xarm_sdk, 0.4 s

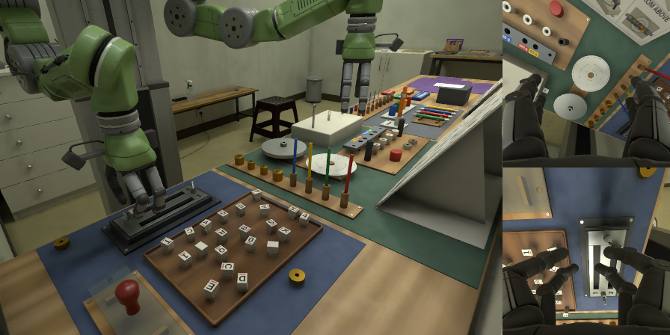R 374 -151 876, 0 0 -100, -100 -9 0, 45, tips 18 -31 131, 18 31 130, -18 21 147, -18 -21 147. L 465 364 996, 0 0 -100, 57 -82 0, 126, tips 18 74 147, 18 -74 147, -18 -74 147, -18 74 147. Base. Camera 842 -270 1172, -69 57 -45, 65 76 -3
right.set_servo_cartesian([374.2, -150.6, 876.1, -179.9, 0.3, -84.6])
right.set_gripper_position(307)
right.move_thumb(18.4, -30.9, 130.9)
right.move_index(18.4, 30.5, 130.2)
right.move_middle(-18.4, 21.1, 147.0)
right.move_ring(-18.4, -20.7, 146.8)
left.set_servo_cartesian([465.1, 363.7, 996.1, -179.9, -0.1, 35.0])
left.set_gripper_position(850)
left.move_thumb(18.4, 74.0, 146.6)
left.move_index(18.4, -74.1, 146.5)
left.move_middle(-18.4, -74.1, 146.5)
left.move_ring(-18.4, 74.1, 146.5)
base.move(0.0, 0.0, 0.0)

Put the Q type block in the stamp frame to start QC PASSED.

right.set_servo_cartesian([486.3, -111.1, 872.3, -179.9, -0.1, -85.7])
right.set_gripper_position(308)
right.move_thumb(18.4, -30.9, 130.4)
right.move_index(18.4, 30.9, 130.0)
right.move_middle(-18.4, 21.0, 147.5)
right.move_ring(-18.4, -21.3, 147.5)
left.set_servo_cartesian([466.2, 363.8, 995.4, -180.0, 0.0, 35.0])
base.move(0.1, -0.1, 0.0)
